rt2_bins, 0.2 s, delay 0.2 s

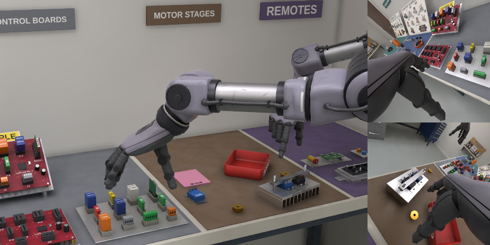R 326 -483 955, 0 0 -100, 54 84 0, 69, tips 15 -12 123, 25 101 126, 5 43 75, -11 40 66, -27 38 59. L 622 -17 1036, 0 0 -100, -100 0 0, 96, tips 15 12 123, 26 -105 124, 5 -106 125, -16 -106 122, -40 -102 103. Base. Camera 386 926 1483, 16 -94 -32, -99 -17 2

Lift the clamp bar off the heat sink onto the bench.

0 128 146 126 128 128 173 115 128 134 128 127 122 127 128 128 128 128 128 128 128 128 128 128 128 128 128 128 128 0 128 128 128 128 128 128 128 128 128 128 128 128 128 128 128 128 128 128
